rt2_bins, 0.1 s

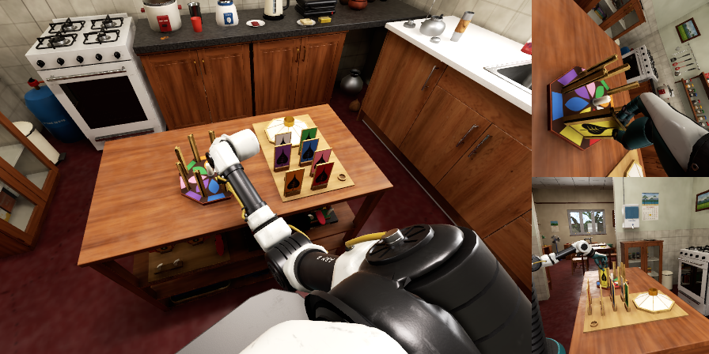R 600 -269 945, 25 -33 -91, 89 45 8, 2, tips 15 36 124, 24 53 126, 7 54 125, -10 43 56, -22 41 51. Base. Head -35 50. Camera 54 -47 1542, 52 -37 -77, -58 -82 0

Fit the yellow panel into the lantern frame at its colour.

0 128 128 130 128 128 128 224 128 124 128 128 133 129 128 132 128 128 127 129 128 128 128 128 128 128 128 128
